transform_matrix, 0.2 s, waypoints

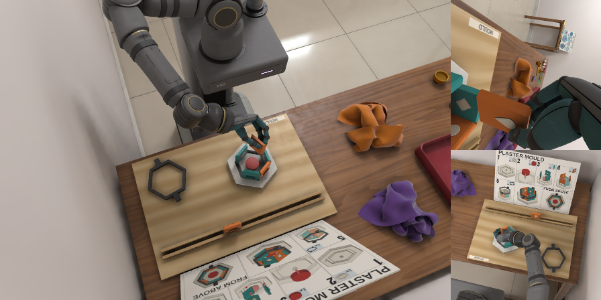R 434 -19 147, 69 36 -64, -46 89 0, 5, tips 12 29 104, 18 46 105, 3 47 105. Base. Camera 729 -212 870, -39 12 -91, 32 95 -1
matrix: -0.562 -0.463 0.685 0.434 -0.297 0.886 0.356 -0.019 -0.772 -0.004 -0.635 0.147; gripper: 0.005; thumb: 0.012 0.029 0.104; index: 0.018 0.046 0.105; middle: 0.003 0.047 0.105
base: 0.000 0.000 0.000

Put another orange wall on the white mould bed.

matrix: -0.413 -0.764 0.495 0.417 -0.484 0.645 0.591 -0.013 -0.771 0.005 -0.636 0.144; gripper: 0.000; thumb: 0.013 0.038 0.102; index: 0.018 0.042 0.103; middle: 0.003 0.044 0.103
